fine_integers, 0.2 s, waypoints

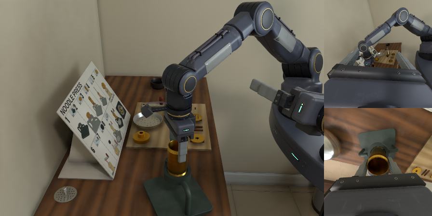R 560 79 186, 0 0 -100, 19 -98 0, 58. L 391 256 458, 27 -96 -7, -92 -24 -31, 110. Base. Camera 690 776 731, -11 -86 -50, -99 12 0
55953,7858,18617,-31243,-3059,5,5760,39068,25644,45784,13324,-13847,15831,11000,0,0,0

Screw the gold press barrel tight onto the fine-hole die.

55893,7824,18630,-31067,4592,10,4636,39065,25656,45785,13327,-13842,15829,11000,6,6,0
